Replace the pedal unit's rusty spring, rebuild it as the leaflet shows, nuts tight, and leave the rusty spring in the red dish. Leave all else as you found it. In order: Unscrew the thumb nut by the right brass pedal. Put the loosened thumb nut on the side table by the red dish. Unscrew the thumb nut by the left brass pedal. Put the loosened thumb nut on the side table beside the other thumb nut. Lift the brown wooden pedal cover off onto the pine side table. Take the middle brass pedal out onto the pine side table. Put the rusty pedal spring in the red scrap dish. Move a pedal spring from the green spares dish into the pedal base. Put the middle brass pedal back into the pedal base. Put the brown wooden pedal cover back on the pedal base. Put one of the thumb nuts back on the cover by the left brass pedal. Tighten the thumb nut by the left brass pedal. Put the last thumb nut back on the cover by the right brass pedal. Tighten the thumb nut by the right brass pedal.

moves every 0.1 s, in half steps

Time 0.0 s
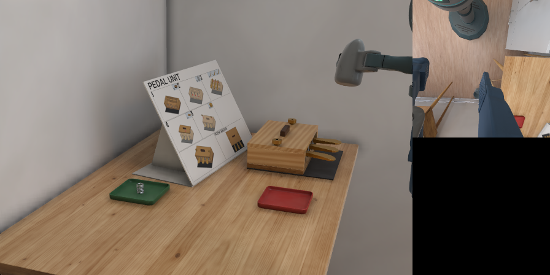C518 R578579435500600500417500555090e588460359

R500498496
B502500500
B506501501
B512503502
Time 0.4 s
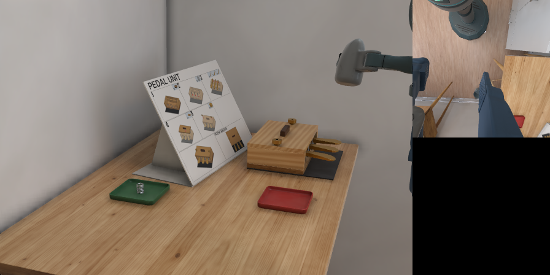C518 R579579436500600500417500555090e588460360

R502498500 B518505503
B524506504
B530507504
B536508505
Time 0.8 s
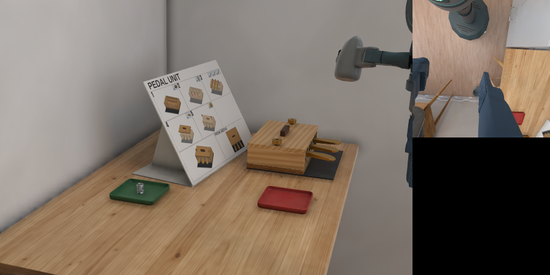C518 R581579447500600500416500554090e591460369

B541509506
B546511507
B551512508
B555513509
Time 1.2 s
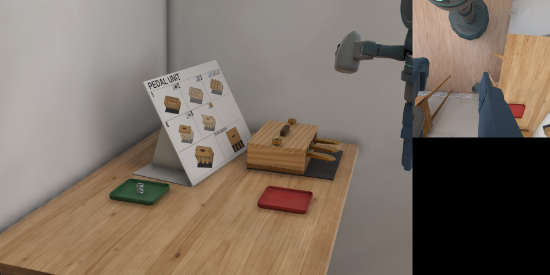C518 R586579466500600500415500553090e597460388

B559514509
B562515509
B566515510
B569516511
